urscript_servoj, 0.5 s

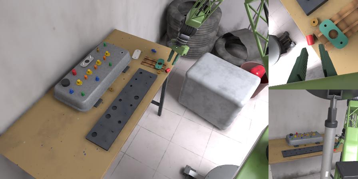R joints 20 45 109 39 39 -137, 786 -162 50, 4 41 -91, 99 -11 0, 29. Torso joints 623. Camera 302 666 933, 44 -46 -77, -72 -70 0
servoj([0.3494, 0.7769, 1.9084, 0.6803, 0.6822, -2.3904])
rq_move(184)
set_torso([0.623])

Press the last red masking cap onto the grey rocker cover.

servoj([0.3464, 0.7913, 1.9217, 0.7155, 0.6784, -2.4412])
